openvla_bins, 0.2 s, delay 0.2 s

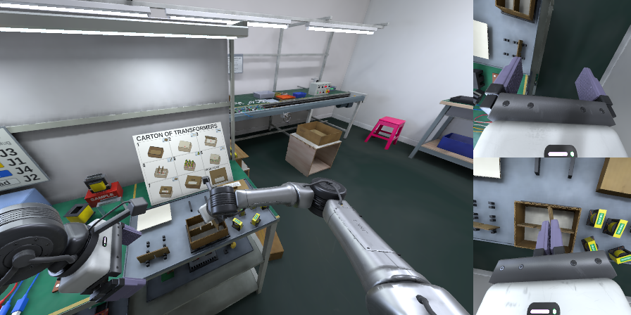R -100 207 592, -35 47 81, 76 -36 54, 2. L -217 212 325, 33 62 71, 49 53 -69, 94. Base. Camera 609, 0 -83 -55

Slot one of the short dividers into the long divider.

128 133 132 128 145 140 8 128 128 128 128 128 128 255 128 128 128
